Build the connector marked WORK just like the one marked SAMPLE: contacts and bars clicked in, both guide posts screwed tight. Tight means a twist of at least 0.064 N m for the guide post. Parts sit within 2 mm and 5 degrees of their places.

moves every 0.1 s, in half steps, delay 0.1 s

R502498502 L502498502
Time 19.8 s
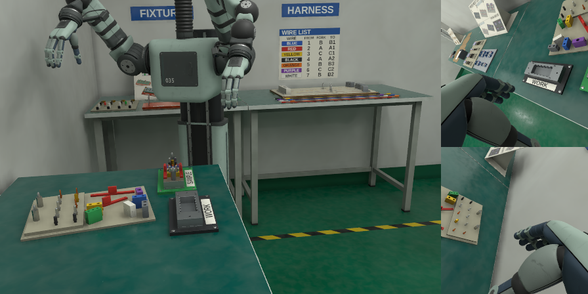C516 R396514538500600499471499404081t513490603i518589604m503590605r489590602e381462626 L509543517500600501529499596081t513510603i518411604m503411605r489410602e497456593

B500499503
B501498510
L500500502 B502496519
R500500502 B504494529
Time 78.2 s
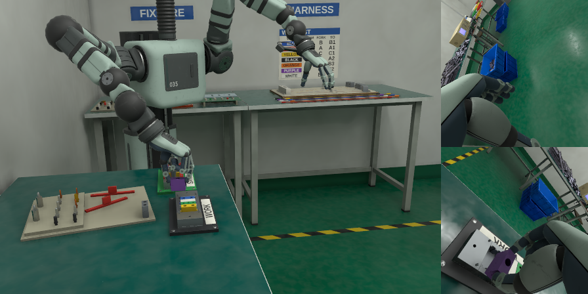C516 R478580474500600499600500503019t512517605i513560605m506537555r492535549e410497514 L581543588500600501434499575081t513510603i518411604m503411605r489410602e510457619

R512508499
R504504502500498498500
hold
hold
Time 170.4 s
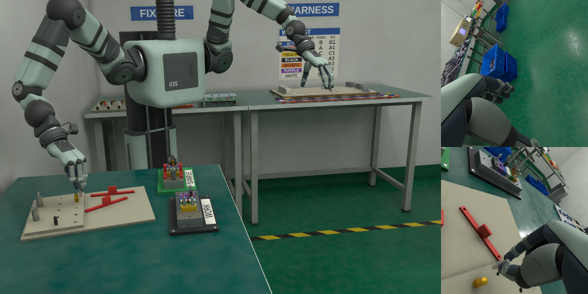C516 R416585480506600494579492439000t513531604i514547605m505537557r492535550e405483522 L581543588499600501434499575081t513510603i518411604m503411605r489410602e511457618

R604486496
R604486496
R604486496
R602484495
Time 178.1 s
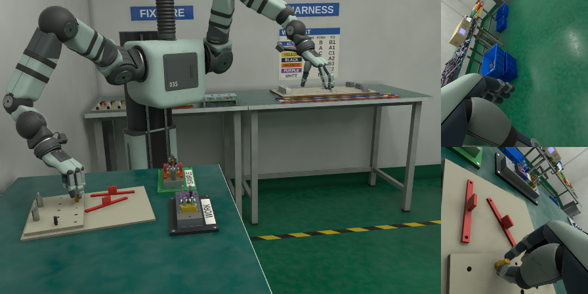C516 R410592484506600495588492453002t513529604i513549606m505537562r492534555e400490519 L581543588499600501434499575081t513510603i518411604m503411605r489410602e511457619

Ri500499500
Ri500499500
Rt501504499i501495499m500500499r500500499
Rt501505498i501494498m500500497r500500497
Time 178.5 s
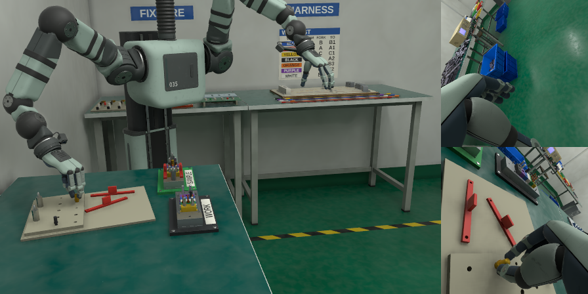C516 R410592484506600495588492453002t513529604i513549606m505537562r492534555e400490519 L581542588499600501434499575081t513510603i518411604m503411605r489410602e511457619

Ri501495499
Rt500504499m500500497
R500496504m500500497r500500498
R500494504
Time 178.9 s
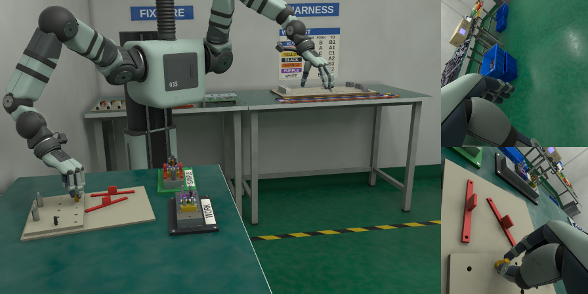C516 R410592484506600495588492453000t513530604i514548605m505537559r492534553e400490519 L581542588499600501434499575081t513510603i518411604m503411605r489410602e511457619

R500488502t500503500i500497499
R500484502t500502499i500498499
R510478501m500500501
R530474500500496500500t500502499i500499499r500500501
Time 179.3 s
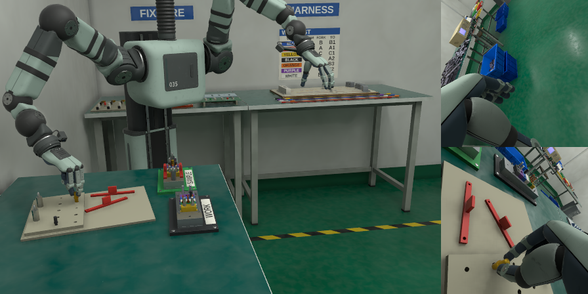C516 R410590484506600495588492453000t513529605i513547605m506537557r492534551e400488520 L581542588499600501434499575081t513510603i518411604m503411605r489410602e511457619

R554472493500490500500t500501500i500499500m500500502
R577474490500484500500t501504499i501497499
R591478487500480500500t501505499i501496499m500499500
R597478487500478498500t501504499m500500499r500501499
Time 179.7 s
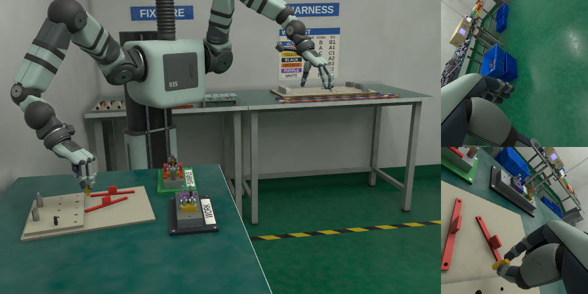C516 R422585482507600496592492461000t513529604i514548605m506537559r492534552e410483521 L581543588499600501434499575081t513510603i518411604m503411605r489410602e511457619

R599478487500478498500
R599476485500478500500i500497499m500500499
R599476485500478500500t500503499
R599478487498478500500
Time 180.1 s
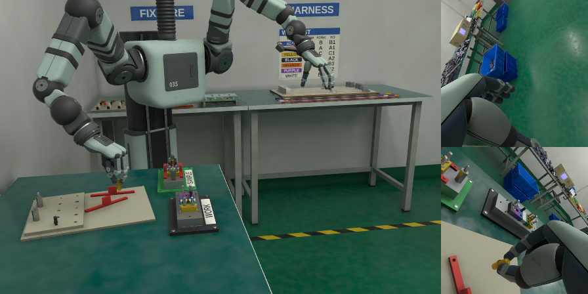C516 R441581479508600497596492474000t513530604i514548605m506537558r492535551e418482521 L581542588500600501434499575081t513510603i518411604m503411605r489410602e510457619

R599478487498480500500t500502499i500498499r500499501
R599478487500480500500t500503499m500500501
R595480487500480498500t501504499i501496499
R589488487500480498500t501505499m500500499r500500499
